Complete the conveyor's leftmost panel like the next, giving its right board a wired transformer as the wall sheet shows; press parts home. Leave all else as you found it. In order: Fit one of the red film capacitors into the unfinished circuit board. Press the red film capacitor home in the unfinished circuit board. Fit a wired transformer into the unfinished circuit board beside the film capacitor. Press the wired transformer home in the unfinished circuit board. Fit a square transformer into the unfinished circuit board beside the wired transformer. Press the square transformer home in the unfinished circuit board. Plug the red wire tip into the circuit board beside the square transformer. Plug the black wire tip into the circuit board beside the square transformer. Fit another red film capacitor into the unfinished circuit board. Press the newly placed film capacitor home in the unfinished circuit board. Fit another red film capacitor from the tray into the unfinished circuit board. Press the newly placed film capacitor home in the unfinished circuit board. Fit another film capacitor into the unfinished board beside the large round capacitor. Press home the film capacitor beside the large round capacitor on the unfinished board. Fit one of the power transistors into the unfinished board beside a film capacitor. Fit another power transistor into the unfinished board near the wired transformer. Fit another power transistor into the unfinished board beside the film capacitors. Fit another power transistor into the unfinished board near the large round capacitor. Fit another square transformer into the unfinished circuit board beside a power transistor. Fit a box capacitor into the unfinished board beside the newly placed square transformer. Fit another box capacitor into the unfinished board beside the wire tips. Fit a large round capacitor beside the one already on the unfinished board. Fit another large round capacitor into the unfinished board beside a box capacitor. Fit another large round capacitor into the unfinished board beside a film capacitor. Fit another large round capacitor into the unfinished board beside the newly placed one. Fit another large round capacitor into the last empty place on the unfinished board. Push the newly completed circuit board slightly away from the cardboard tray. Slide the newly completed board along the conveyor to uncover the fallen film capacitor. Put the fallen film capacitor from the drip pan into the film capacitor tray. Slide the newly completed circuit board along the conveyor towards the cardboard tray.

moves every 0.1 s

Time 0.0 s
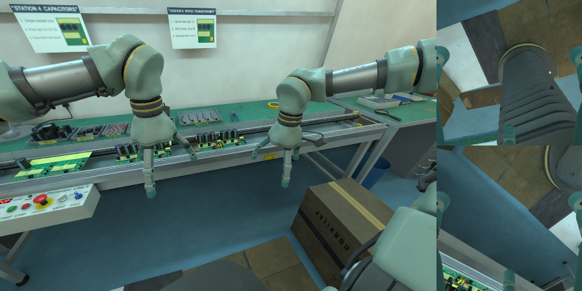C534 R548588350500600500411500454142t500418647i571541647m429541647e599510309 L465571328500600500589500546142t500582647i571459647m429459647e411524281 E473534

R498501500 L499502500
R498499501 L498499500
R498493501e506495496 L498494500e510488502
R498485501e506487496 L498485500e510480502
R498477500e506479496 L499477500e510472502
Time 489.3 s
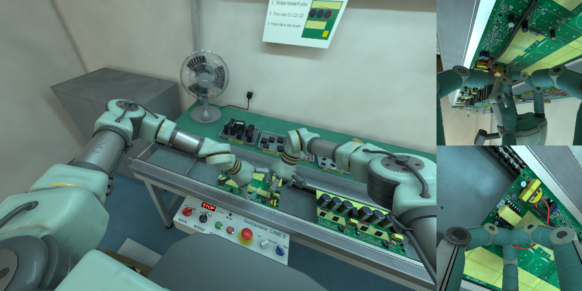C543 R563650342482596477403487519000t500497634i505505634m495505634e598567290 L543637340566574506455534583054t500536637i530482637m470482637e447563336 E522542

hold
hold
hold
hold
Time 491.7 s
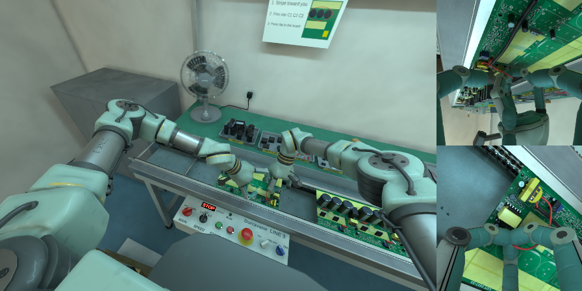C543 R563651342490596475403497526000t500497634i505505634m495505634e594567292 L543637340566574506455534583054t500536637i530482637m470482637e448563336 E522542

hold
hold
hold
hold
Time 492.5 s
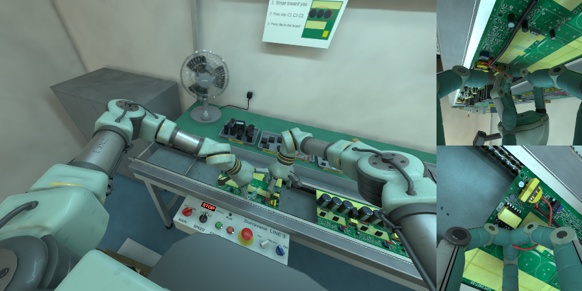C543 R563651342490596474403497526000t500497634i505505634m495505634e594567292 L543637340566574506455534583054t500536637i530482637m470482637e448563336 E522542

R502503495
hold
hold
hold
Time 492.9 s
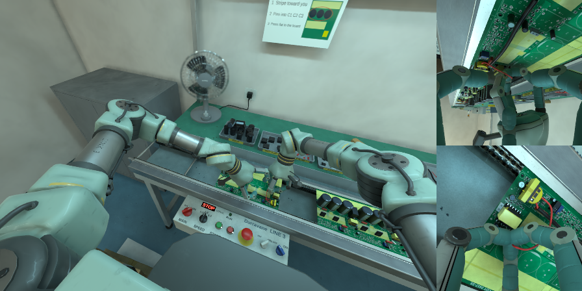C543 R563651342490596474403497526000t500497634i505505634m495505634e594567292 L543637340566574506455534583054t500536637i530482637m470482637e448563336 E522542

hold
hold
hold
hold
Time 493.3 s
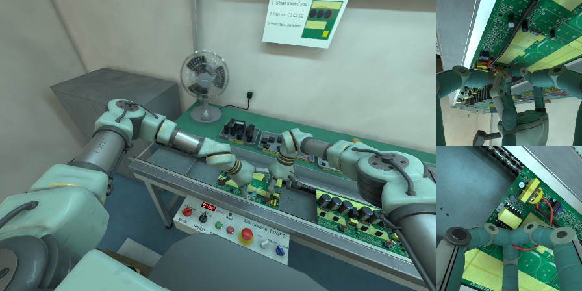C543 R563652342490596474403497526000t500497634i505505634m495505634e594567292 L543637340566574506455534583054t500536637i530482637m470482637e448563336 E522542

R502503495
hold
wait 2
R502501496
R502500496
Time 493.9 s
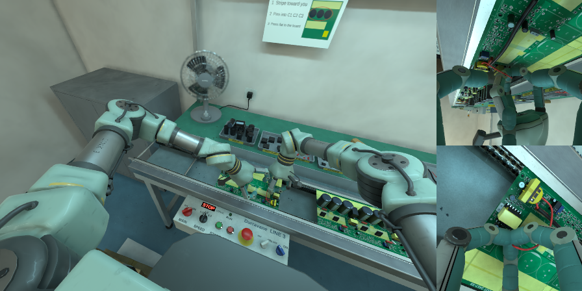C543 R563652342490596474403497526000t500497634i505505634m495505634e594567292 L543637340566574506455534583054t500536637i530482637m470482637e448563336 E522542

R501498495
R501498495
R502497495
R502498496t500525474i470481461m530480459
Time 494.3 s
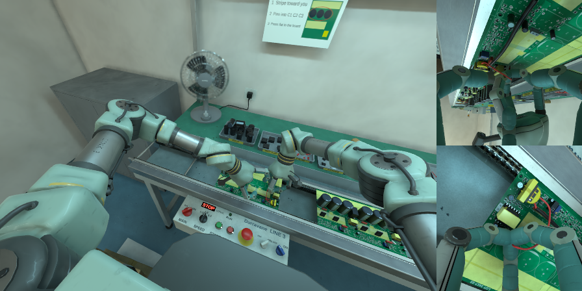C543 R563651342490596474403497526000t500497634i505505634m495505634e595566291 L543637340566574506455534583054t500536637i530482637m470482637e448563336 E522542

R502498496t500517482i477485472m524484471
Rt500500493i494495490m506494489
Rt500487499i508503498m491503497
Rt500486500i511506500m488505499
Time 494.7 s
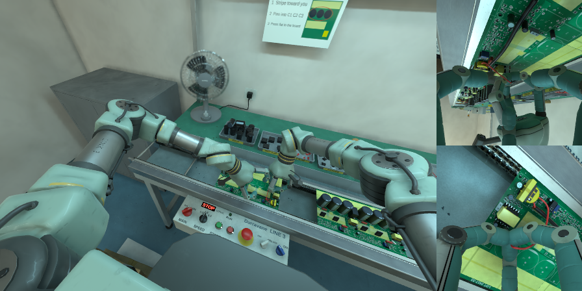C543 R563650342490596474403497526000t500493631i506503630m494503631e595566291 L543637340566574506455534583054t500536637i530482637m470482637e448563336 E522542

Rt500486502i512508502m487507501
Rt500494501i507505502m492504502
Rt500499500i502501501m498501501
hold
Ri499499500m502500500
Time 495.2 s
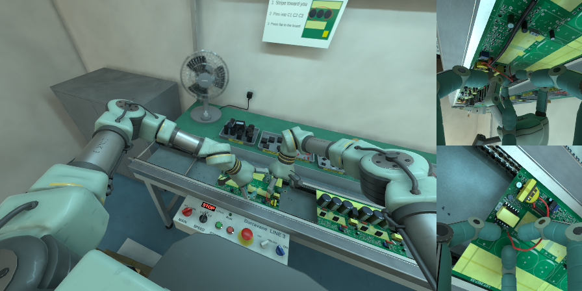C543 R563650342490596474403497526021t500481633i516509633m484509633e595566291 L543637340566574506455534583054t500536637i530482637m470482637e448563336 E522542

Rt500501500
Rm501500500
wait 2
R503499495
R504496495
R504493495
